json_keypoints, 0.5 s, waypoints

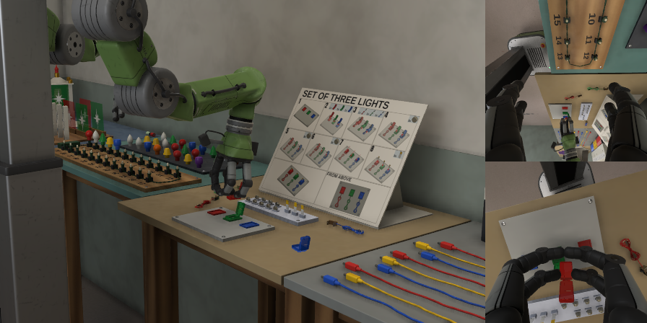R 343 -136 57, -20 6 -98, 30 95 -1, 0, tips 18 -9 130, 18 4 130, -18 15 130, -18 -16 130. L 401 261 200, -6 -37 -93, 99 -14 -1, 126, tips 18 74 147, 18 -74 147, -18 -74 147, -18 74 147. Base. Camera -715 -1334 489, 66 72 -21, 73 -68 0
{"right": {"points": [366.8, -142.7, 173.9, 340.0, -145.5, 56.6, 346.1, -126.4, 56.4], "thumb": [18.4, -8.5, 130.3], "index": [18.4, 4.4, 130.1], "middle": [-18.4, 14.8, 130.1], "ring": [-18.4, -15.8, 129.9]}, "left": {"points": [407.8, 305.0, 311.9, 473.3, 250.8, 200.0, 328.6, 271.2, 200.8], "thumb": [18.4, 74.0, 146.6], "index": [18.4, -74.1, 146.5], "middle": [-18.4, -74.1, 146.5], "ring": [-18.4, 74.1, 146.5]}, "base": [0.0, 0.0, 0.000]}

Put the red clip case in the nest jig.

{"right": {"points": [355.1, -96.9, 147.8, 329.1, -104.0, 30.5, 331.0, -84.0, 30.5], "thumb": [18.4, -7.2, 129.6], "index": [18.4, 2.1, 128.5], "middle": [-18.4, 12.0, 128.9], "ring": [-18.4, -12.9, 128.8]}, "left": {"points": [407.7, 304.2, 312.7, 473.3, 249.9, 200.9, 328.6, 270.3, 201.7]}, "base": [-0.5, -0.3, 0.000]}
